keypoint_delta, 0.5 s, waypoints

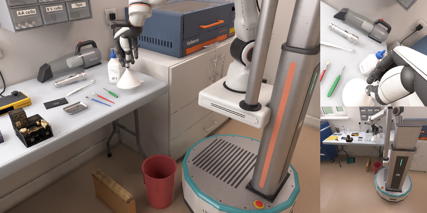R -164 402 1095, 0 100 0, -53 0 85, 5, tips 22 53 176, 29 76 178, 5 82 178, -18 74 173, -39 77 155. Camera 1279, -1 50 86, 100 2 0

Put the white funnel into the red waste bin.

R528467480499499501504500493t500514496i499493498m501494497r500500500l500500500
